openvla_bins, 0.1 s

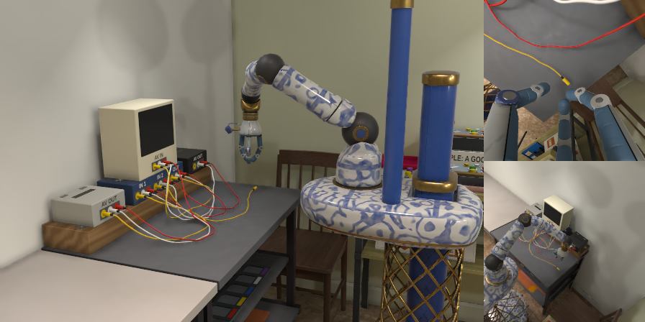R 31 -10 1971, -1 99 17, 13 -17 98, 22, tips 0 -34 147, 10 6 146, -10 6 147. Base. Camera 608, -2 -97 -25

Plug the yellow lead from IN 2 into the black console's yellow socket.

133 133 128 125 141 132 40 128 128 128 128 128 128 128 128 128 128 128 128
